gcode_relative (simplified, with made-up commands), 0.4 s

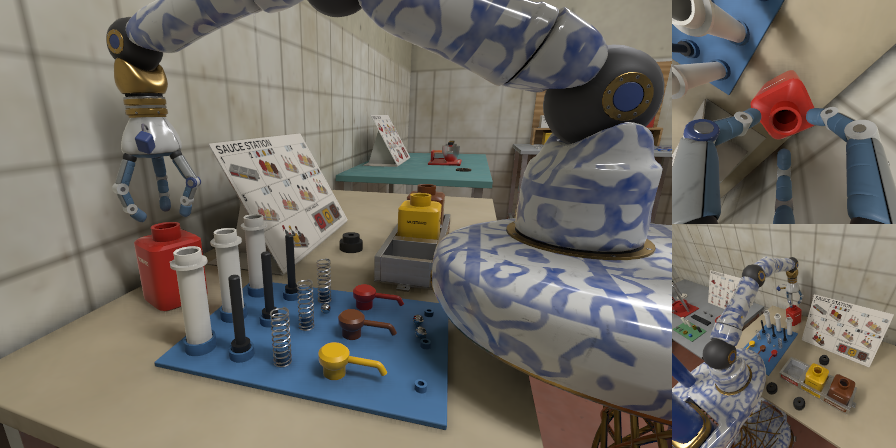R 676 73 169, -1 -1 -100, 98 21 -1, 60, tips 0 -38 146, 32 19 147, -33 19 146. Base. Camera 186 525 314, 35 -89 -29, -93 -36 -2

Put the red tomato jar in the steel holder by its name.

G91 G1 X0.0 Y0.2 Z-2.3 A0.0 B0.0 C0.0 S59.5
